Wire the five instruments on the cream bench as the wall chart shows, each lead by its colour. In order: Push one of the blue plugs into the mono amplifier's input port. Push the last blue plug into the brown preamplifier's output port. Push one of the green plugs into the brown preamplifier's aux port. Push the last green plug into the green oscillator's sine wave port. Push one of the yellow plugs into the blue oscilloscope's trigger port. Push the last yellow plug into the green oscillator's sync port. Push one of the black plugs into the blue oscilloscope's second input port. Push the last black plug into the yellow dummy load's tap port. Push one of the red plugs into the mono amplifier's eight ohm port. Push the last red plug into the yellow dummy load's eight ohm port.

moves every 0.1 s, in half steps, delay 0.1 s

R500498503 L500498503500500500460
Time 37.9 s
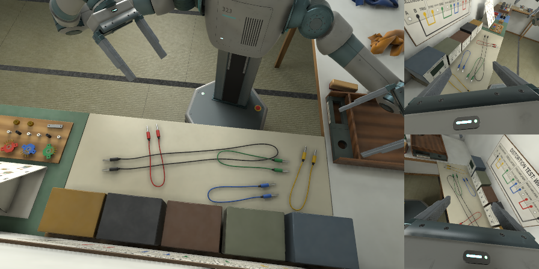C567 R464640357556560444449472419128e380661431 L606657314419555481462474589128e682691366

L486508496503502500460
L465526488509504498460
L438550474516506491460
L418574463525508483460e477474449
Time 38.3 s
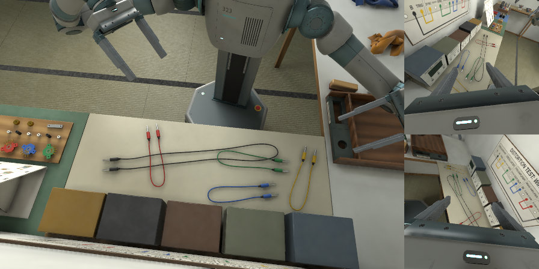C567 R464640357556560444449472419128e380661430 L601661311420558486463470588057e681690364

L412586460529510472471e457472423
L419590462527512464500e426482400
L427586462523514456500e404488390
L437578464519518452500e391488390
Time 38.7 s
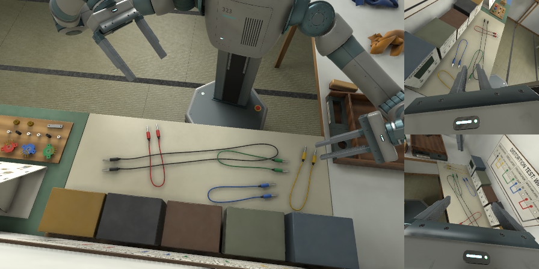C567 R464640357556561444449472419128e380661430 L586677304433574503463463585028e670686348

L447568467514520448500
L453562467508522448500e397466409
L453560467504524446500e412442420
L453558464498526446500e423422429
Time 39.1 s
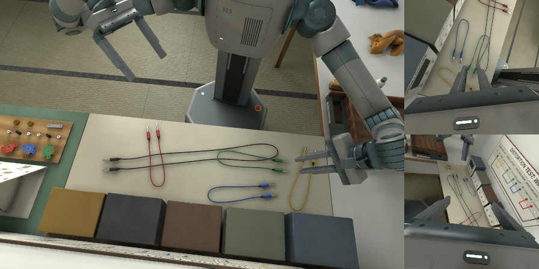C567 R464640357556561444449472419128e380661430 L576690297461591517464468588028e652680331

L454558463494528444500e422410435
L453566458489530441500e409414438
L443586449480534435500e381430439
L440598446476534439500e372446447
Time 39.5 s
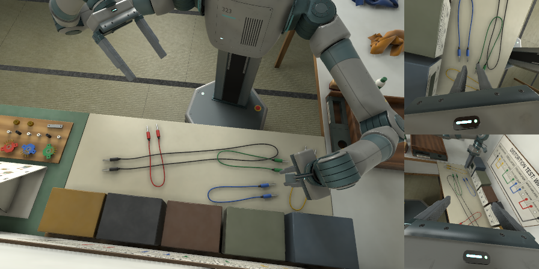C567 R464640357556560444449471419128e380661431 L567702289501599516473485595028e635665319

L451594455477528459500e407464467
L471578470483518480500e452476484
L488556484490510495500e486490496
L498538494e497498500
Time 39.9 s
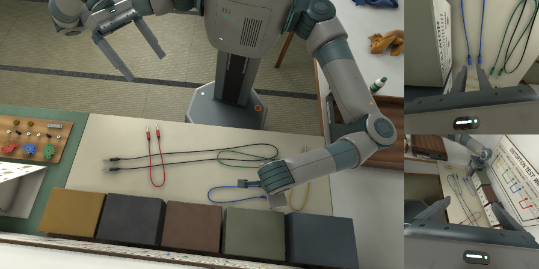C567 R463640357556560444449472419128e380660431 L560717282522598504484499599028e623660315

L500520500497502503500e504502502
hold
hold
hold
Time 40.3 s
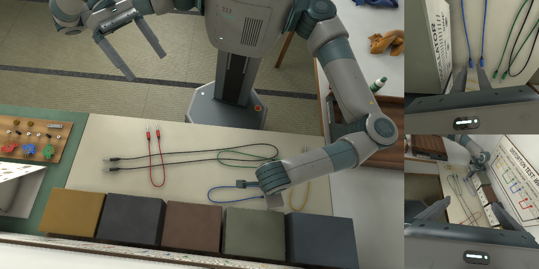C567 R463640357556560444449472419128e380660431 L560720282521598503485500599028e624660315

hold
hold
hold
L503496503
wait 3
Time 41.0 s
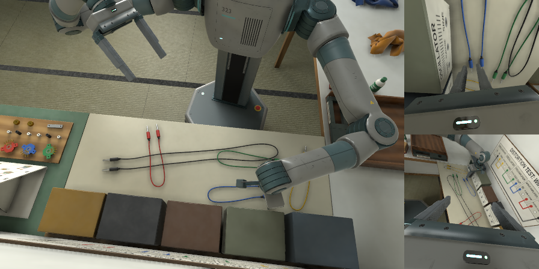C567 R463640357556560444449472419128e380660431 L560720282521598503485500599028e624660315

L507524499500502500500e503494500
L511548498e507500502
L511554498501502502500e504510502
L506540500e497512500
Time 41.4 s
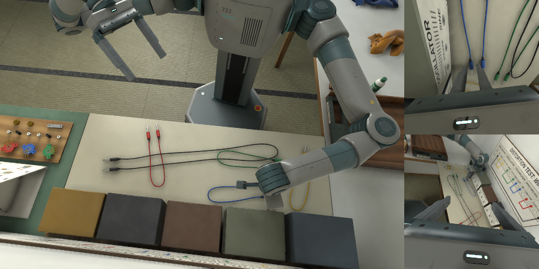C567 R463640357556560444449472419128e380661431 L561726282521598503486500599028e625660316

L501524502e498514501
L500514503e493506498
L501506502e493506498
hold
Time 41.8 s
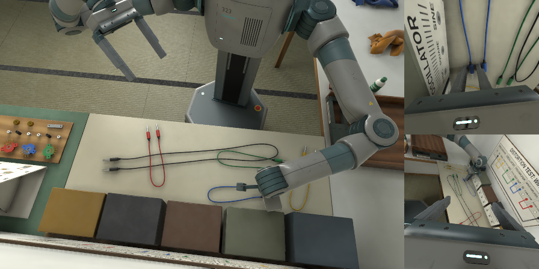C567 R463640357556560444449472419128e380661431 L561730282520598503486500599028e625661316

hold
L501498502500500500472
hold
hold
